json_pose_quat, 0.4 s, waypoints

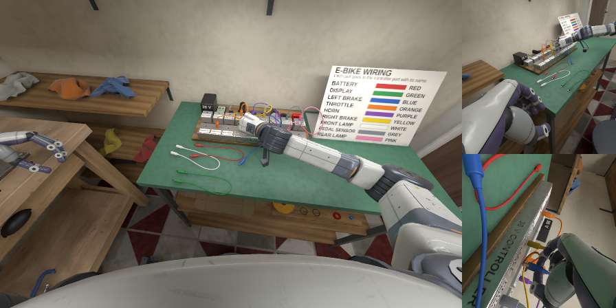R 635 -114 92, 85 -28 -44, 31 95 0, 1, tips 18 35 106, 19 56 108, 7 45 63, -10 43 56, -22 42 51. L 390 479 183, -25 -49 -84, -75 64 -15, 24, tips 15 -28 124, 21 -66 125, 4 -66 125, -12 -67 122, -27 -69 109. Base. Camera 125 -4 536, 61 -3 -79, -5 -100 0
{"right": {"position": [0.635, -0.114, 0.092], "rotation": [0.524, 0.135, 0.837, -0.085], "gripper": 0.001, "thumb": [0.018, 0.035, 0.106], "index": [0.019, 0.056, 0.108], "middle": [0.007, 0.045, 0.063], "ring": [-0.010, 0.043, 0.056], "little": [-0.022, 0.042, 0.051]}, "left": {"position": [0.390, 0.479, 0.183], "rotation": [0.220, 0.381, -0.879, 0.182], "gripper": 0.024, "thumb": [0.015, -0.028, 0.124], "index": [0.021, -0.066, 0.125], "middle": [0.004, -0.066, 0.125], "ring": [-0.012, -0.067, 0.122], "little": [-0.027, -0.069, 0.109]}, "base": [0.000, 0.000, 0.000]}

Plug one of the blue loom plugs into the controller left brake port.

{"right": {"thumb": [0.019, 0.044, 0.101], "index": [0.021, 0.047, 0.103], "ring": [-0.011, 0.043, 0.056], "little": [-0.021, 0.042, 0.050]}, "left": {"gripper": 0.023}}
